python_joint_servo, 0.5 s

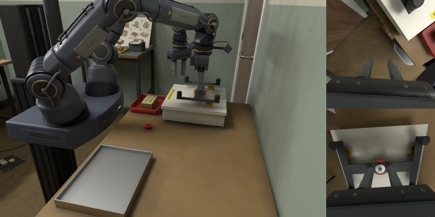R joints -24 54 15 64 -29 77 43, 529 48 965, 0 0 -100, 3 -100 0, 37. L joints 10 16 11 109 -27 58 -30, 411 259 943, 0 0 -100, -71 -70 0, 38. Torso joints 480. Base. Camera 572 -795 1254, -20 88 -43, 97 22 1
right.servo_j([-0.422, 0.936, 0.259, 1.117, -0.508, 1.348, 0.748])
right.gripper.move(0.037)
left.servo_j([0.180, 0.281, 0.190, 1.902, -0.477, 1.016, -0.529])
left.gripper.move(0.038)
torso.move(0.480)
base.move(0.000, 0.000, 0.000)

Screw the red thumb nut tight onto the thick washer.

right.servo_j([-0.268, 0.657, 0.380, 1.491, -0.540, 1.287, 0.265])
right.gripper.move(0.043)
